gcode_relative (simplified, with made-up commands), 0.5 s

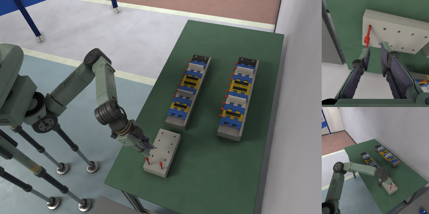R 721 -162 142, 43 -15 -89, 18 98 -8, 22. Base. Camera 874 -586 1035, -9 58 -81, 100 3 -9

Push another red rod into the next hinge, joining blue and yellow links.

G91 G1 X-3.4 Y-19.1 Z2.1 A4.2 B0.6 C-8.0 S21.6
